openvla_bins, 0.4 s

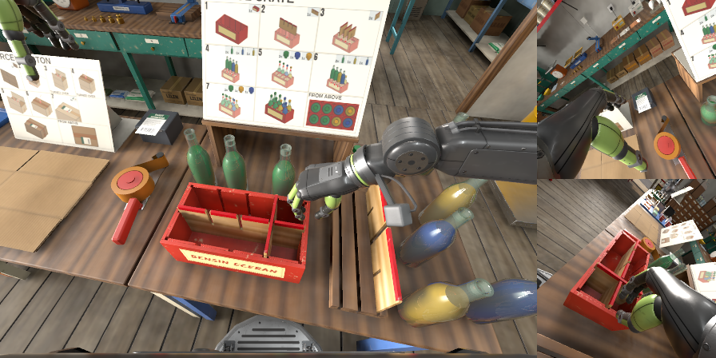R 87 71 476, -3 62 78, -98 -16 9, 18, tips 15 30 124, 24 63 125, 6 63 125, -10 40 66, -21 39 60. L -385 -218 407, 0 62 78, 0 78 -62, 96, tips 15 12 123, 21 -106 124, 4 -106 125, -13 -107 122, -28 -104 102. Base. Head 0 52. Camera 601, 0 -62 -79

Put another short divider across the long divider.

198 145 109 130 131 129 47 128 128 128 128 128 128 128 128 128 128 128 128 128 128 128 128 128 128 128 128 128 255 128 128 128 128 128 128 128 128 128 128 128 128 128 128 128 128 128 128 128 128
